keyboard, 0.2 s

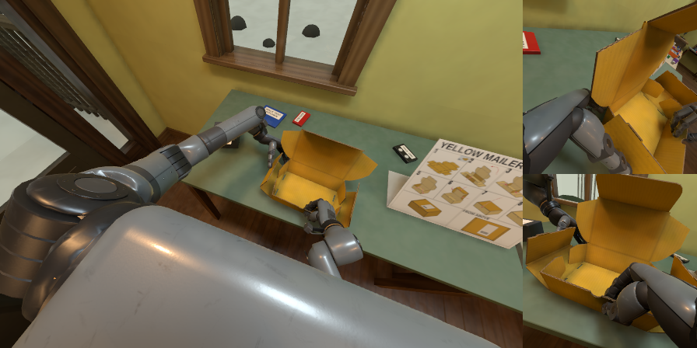R 174 638 206, -36 90 24, 45 -6 89, 0, tips 17 38 123, 24 51 124, 6 53 124, -13 55 120. L 83 621 412, 22 53 -82, -80 -39 -46, 96, tips 17 13 122, 29 -105 124, 6 -107 125, -18 -107 121. Base. Head 21 60. Camera 694, 0 87 50, 100 0 0

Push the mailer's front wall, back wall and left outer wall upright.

R> d3 w7 k7 q4 j3 L> a1 r2 s14 k1 q4 j2 index 0 -1 0
